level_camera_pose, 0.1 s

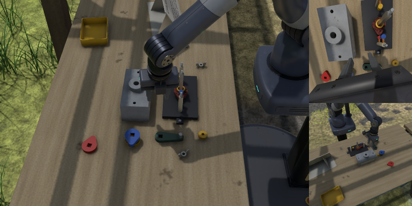R 1 840 771, -4 98 18, 99 1 13, 44. Base. Camera 958, -1 75 66, 100 1 0
R500710443496598518599501513044 B500500500

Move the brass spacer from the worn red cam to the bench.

R510705454493596527598501522044
